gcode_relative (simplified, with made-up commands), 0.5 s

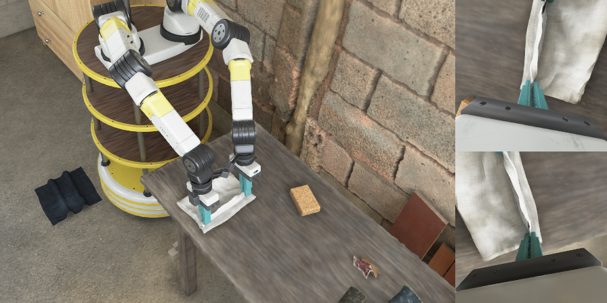R 816 -229 28, 14 1 -99, 99 7 14, 3. L 796 -49 31, 14 1 -99, -99 -5 -14, 7. Camera 1624 -769 1379, -55 42 -73, 58 82 3

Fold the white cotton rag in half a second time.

T1 G91 G1 X0.0 Y0.0 Z0.0 A0.0 B0.0 C0.0 S25.8
T2 G91 G1 X-0.4 Y-0.1 Z0.0 A0.0 B0.0 C0.0 S27.0
